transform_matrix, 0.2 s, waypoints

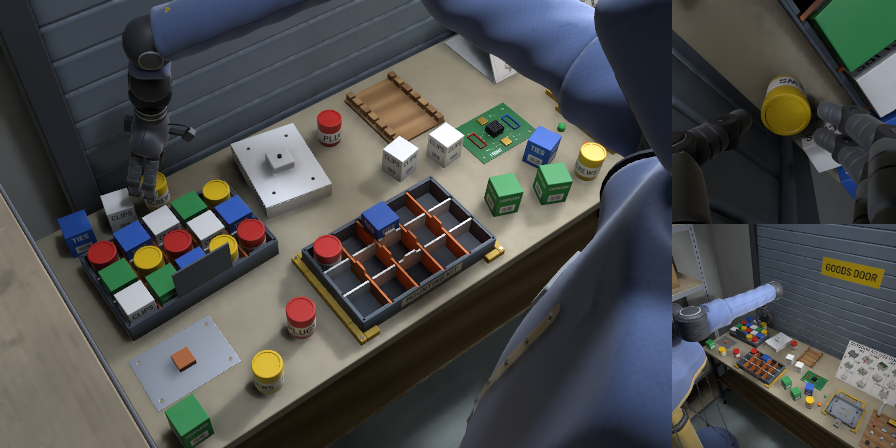R 984 -236 86, 16 8 -98, -40 92 1, 65, tips 0 -45 176, 15 43 178, -15 43 178. Base. Camera 125 452 1268, 32 -52 -79, -85 -52 0
matrix: -0.903 -0.397 0.162 0.984 -0.390 0.918 0.077 -0.236 -0.179 0.007 -0.984 0.086; gripper: 0.065; thumb: 0.000 -0.045 0.176; index: 0.015 0.043 0.178; middle: -0.015 0.043 0.178
base: 0.000 0.000 0.000

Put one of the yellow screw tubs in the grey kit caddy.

matrix: -0.903 -0.397 0.162 0.983 -0.390 0.918 0.077 -0.236 -0.179 0.007 -0.984 0.080; gripper: 0.066; thumb: 0.000 -0.044 0.176
